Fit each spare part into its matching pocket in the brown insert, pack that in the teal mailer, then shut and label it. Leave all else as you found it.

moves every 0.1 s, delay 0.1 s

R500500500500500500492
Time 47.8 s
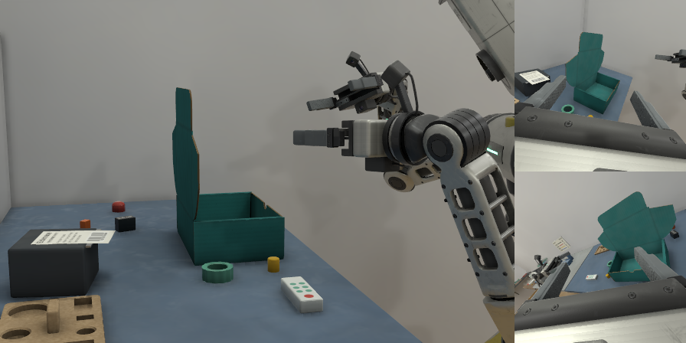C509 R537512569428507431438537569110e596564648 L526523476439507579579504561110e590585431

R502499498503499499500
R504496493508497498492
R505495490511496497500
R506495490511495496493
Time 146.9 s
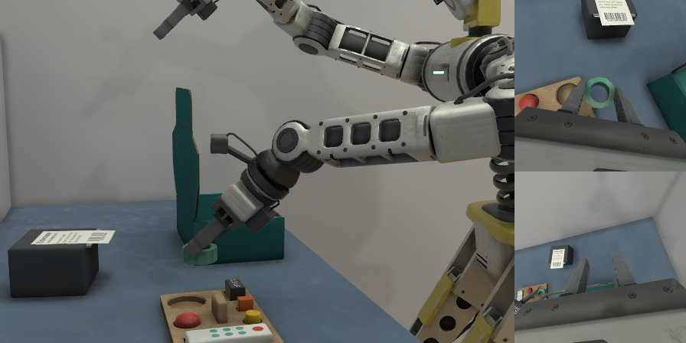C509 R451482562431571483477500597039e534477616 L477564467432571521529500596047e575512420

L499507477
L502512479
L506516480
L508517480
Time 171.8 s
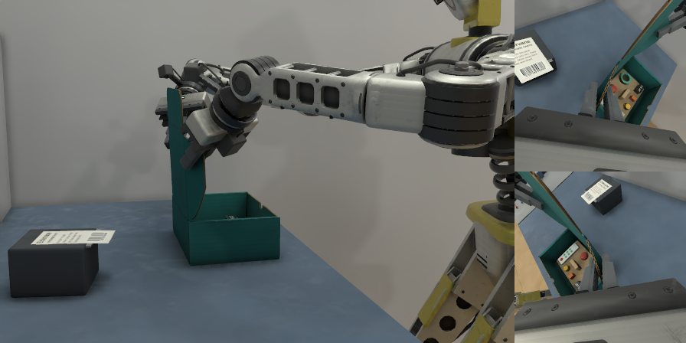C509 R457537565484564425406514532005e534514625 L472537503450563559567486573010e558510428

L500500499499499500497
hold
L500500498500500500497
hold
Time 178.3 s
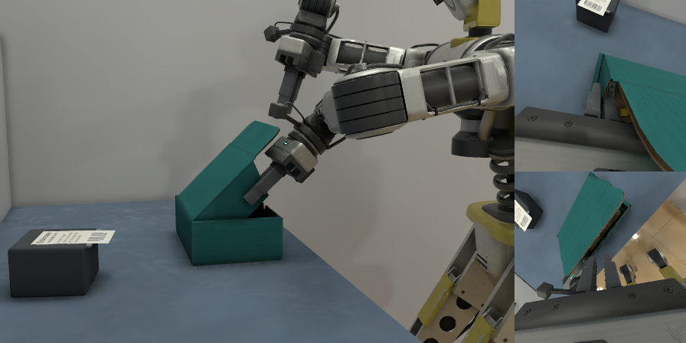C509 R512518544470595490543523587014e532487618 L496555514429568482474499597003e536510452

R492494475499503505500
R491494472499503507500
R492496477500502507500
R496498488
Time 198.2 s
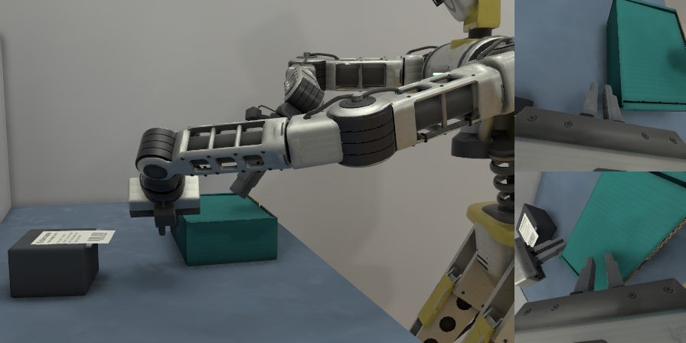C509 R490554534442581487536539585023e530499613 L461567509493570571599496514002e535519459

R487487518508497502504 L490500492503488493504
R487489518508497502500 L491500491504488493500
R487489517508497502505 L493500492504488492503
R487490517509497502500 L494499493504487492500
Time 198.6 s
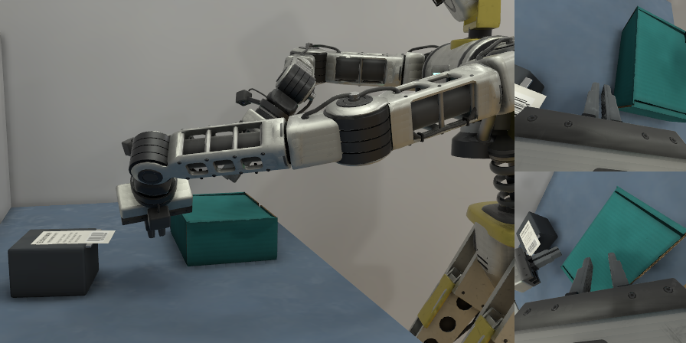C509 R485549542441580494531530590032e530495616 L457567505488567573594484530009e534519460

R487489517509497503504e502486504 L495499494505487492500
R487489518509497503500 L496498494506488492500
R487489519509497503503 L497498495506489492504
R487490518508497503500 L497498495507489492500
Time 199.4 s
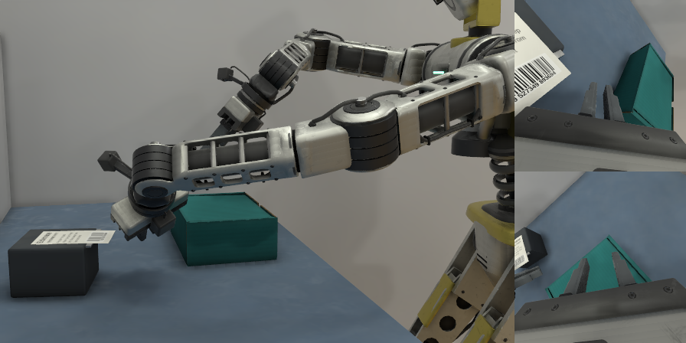C509 R473539558433574509521507597039e533487620 L454566501477558578571455554018e537521456

R486488518508498504500 L499497495507491493500
R491492512506499503500 L499498494507491492500
L499498495507490492504
L500499494507490492500
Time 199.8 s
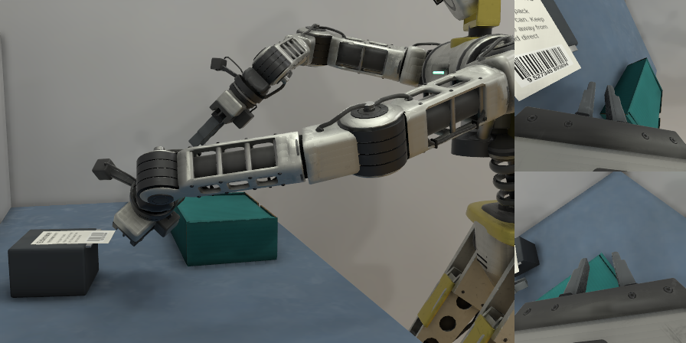C509 R469536563430570514519500598039e533485621 L453565499473553580559443557022e539523452

L500498492508490492500
L499498492508490491500
L499499491508490491504
L500499492508491492500
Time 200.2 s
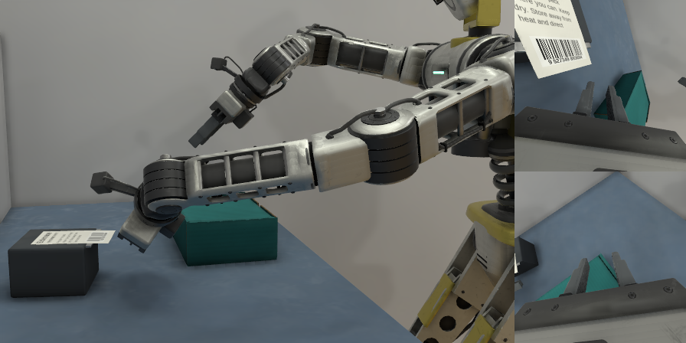C509 R469536563430570514519500598039e533485621 L453564495467547582540428558026e542524449

L500499491508491492500
L500499491507491492500
L500499491507490492505
L501500490507491492500
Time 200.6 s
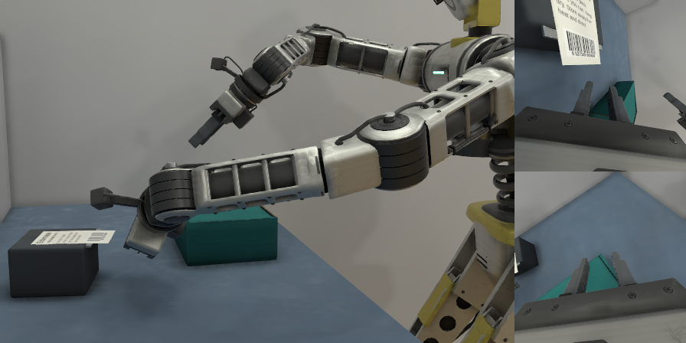C509 R469536563430570514519500598039e533485621 L453564492461543582525420554031e545525446

L501500490508491493500
L501499490508491493500
L501499490508491492500
L500499489508491492500
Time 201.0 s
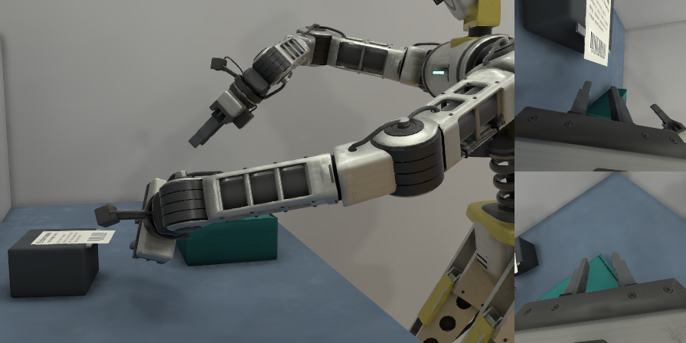C509 R469536563430570514519500598039e533485621 L453563487454538580506411546031e549527442

L501500490508491492500
L501500489508490492500
L500499489509490493500
L499500489509491493500
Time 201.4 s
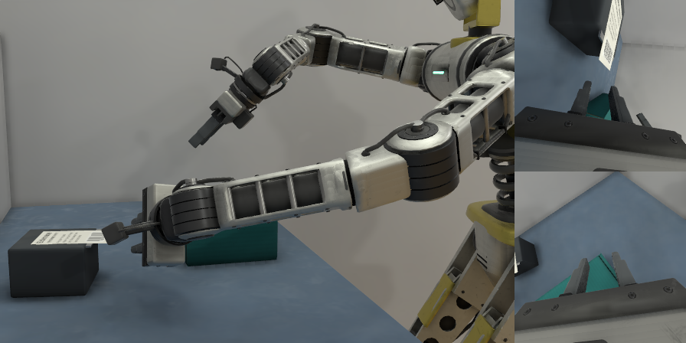C509 R469536563430570514519500598039e533485621 L453563483448534578492407536031e553527438

L498499489509491493500
L497498489510491493500
L496498490510491493500
L494498491510492494500
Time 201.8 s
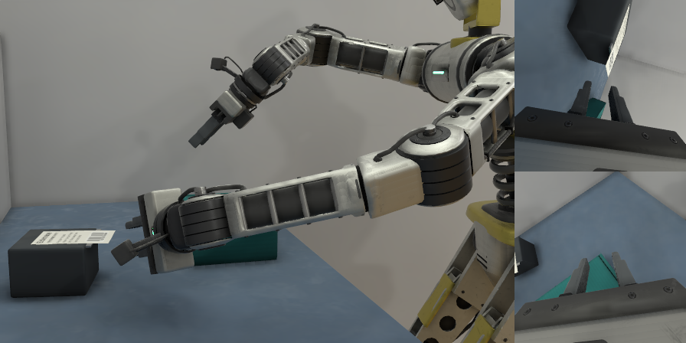C509 R469536563430570514519500598039e533485621 L453563478441529575478404520031e555528437

L493498491510492494500
L490498490511491494500
L488497491511491494500
L491498494507494496500
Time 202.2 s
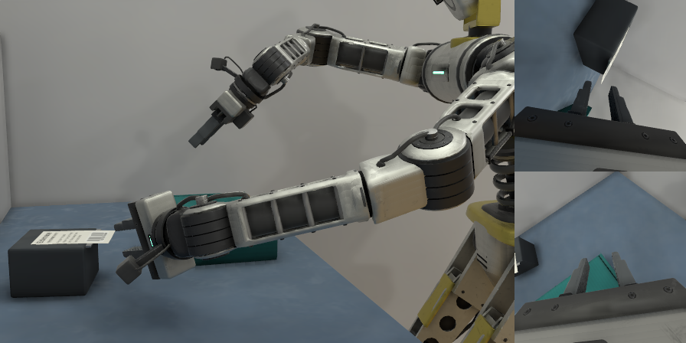C509 R469536563430570514519500598039e533485621 L449562474434524572468405502031e554530438

hold
hold
hold
L494502508500501500500
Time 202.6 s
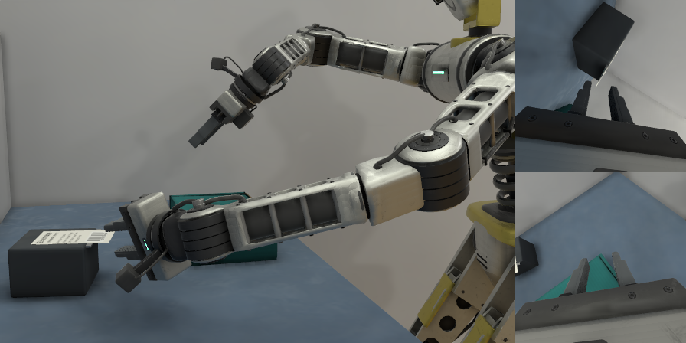C509 R469536563430570514519500598039e533485621 L447561473432522570466406497031e554530439

L488504515
L486505519500501500500
L487504515500501500482
L490500511
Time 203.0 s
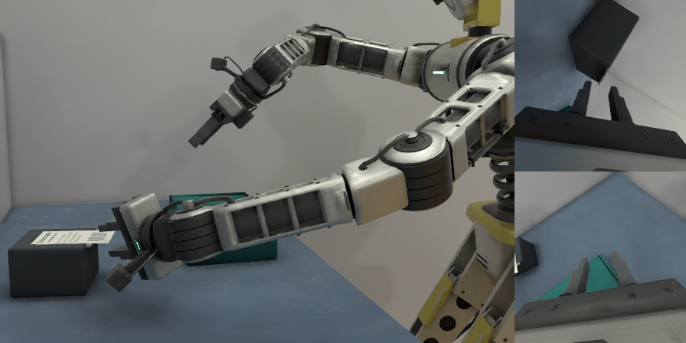C509 R469536563430570514519500598039e533485621 L442563480433522571466406497014e548531446

L493497507
L497497503
hold
L500500500
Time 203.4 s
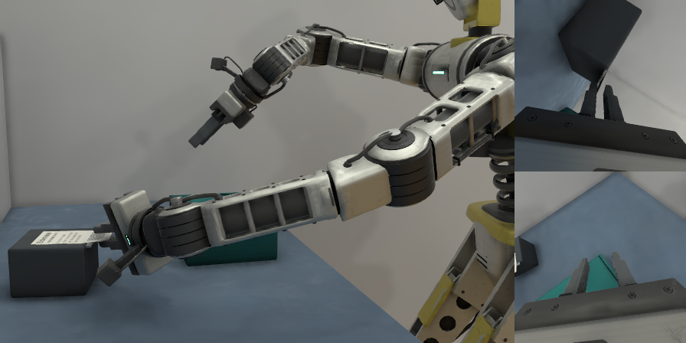C509 R469536563430570514519500598039e533485621 L440562482433522571466406497013e546530448

L500500500500500500487
hold
hold
hold
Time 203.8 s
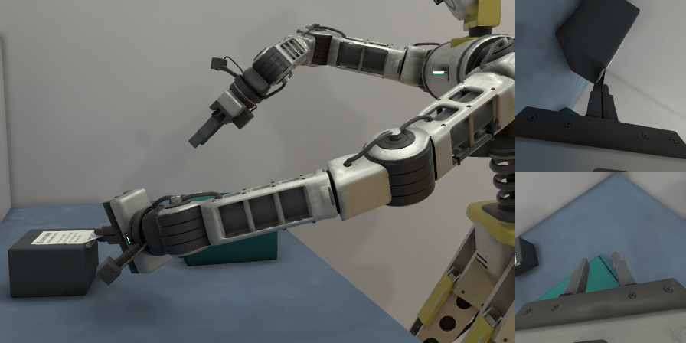C509 R469536563430570514519500598039e533485621 L440561481433522571466406497000e546530448

hold
hold
R492493500 L500494500
R485485500 L499485500
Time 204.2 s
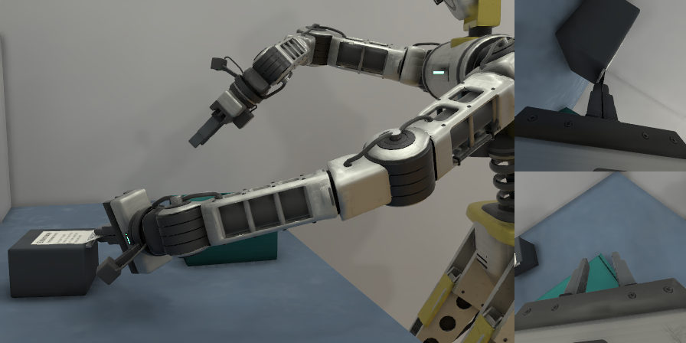C509 R468535563430570514519500598039e533485621 L440561482433522571466406497000e546530447

R483481500 L498474500
R484482500 L497471500
R484484500 L496469499
R484484500 L496467499
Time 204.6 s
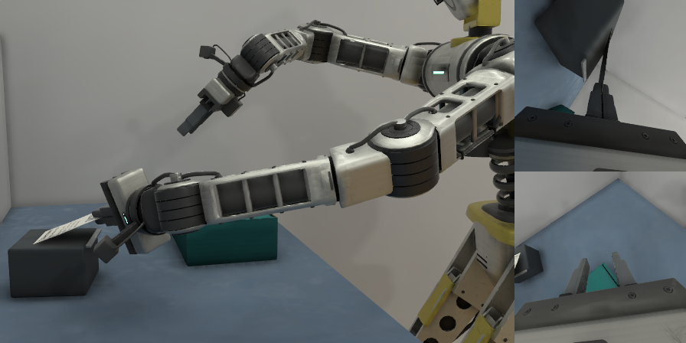C509 R462528563430570514519500598039e533482618 L439551482433522571466406497000e546524444

R485484500 L499470502500499501500
R485483500 L502475504
R484482500 L505480505500499500500
R484483500 L507482505500498500500
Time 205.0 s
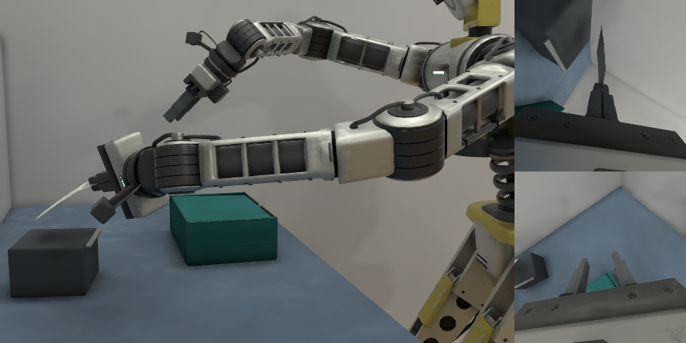C509 R455521563430570514519500598039e533481615 L439539482432522571466406497000e548519439

R490490500 L508483506500498500500
R496497500 L508483506500498500500
L507483507
L507484506500499500500
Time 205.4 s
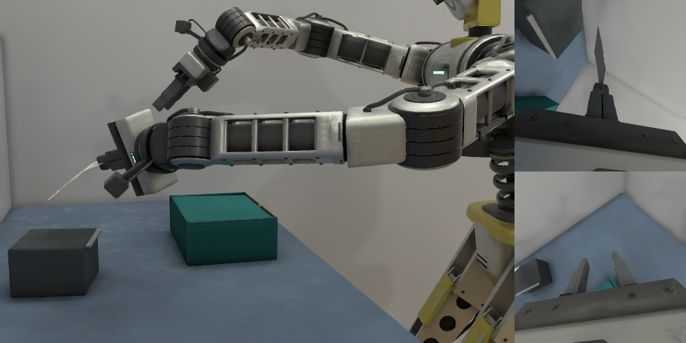C509 R451518563430570514519500598039e532480613 L442532485430522568466406496000e552515434

L507483506500498500500
L507483506
L507483506500498500500
L507483506
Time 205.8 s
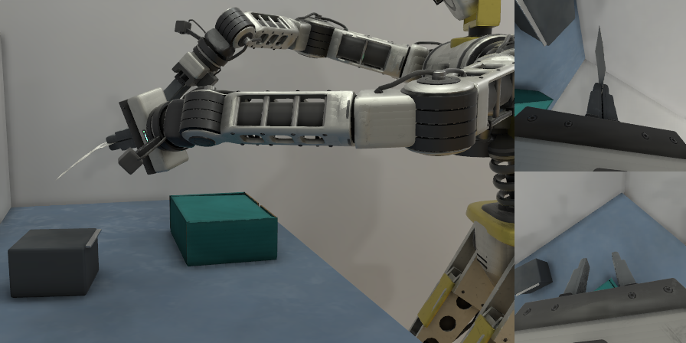C509 R452518563430570514519500598039e532480613 L445525488429522567466406495000e554511431

L508483506500498500500
L508483507
L507483507500499500500
L507484506500498500500
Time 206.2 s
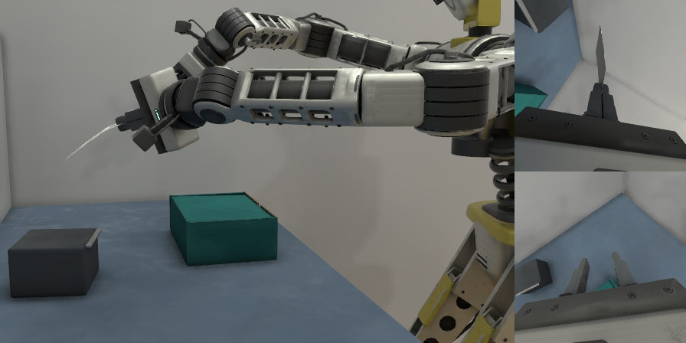C509 R451518563430570514519500598039e532480613 L449517491427522565467406494000e556505429

L505490503e504486496
Re501497500 L502496501
hold
hold
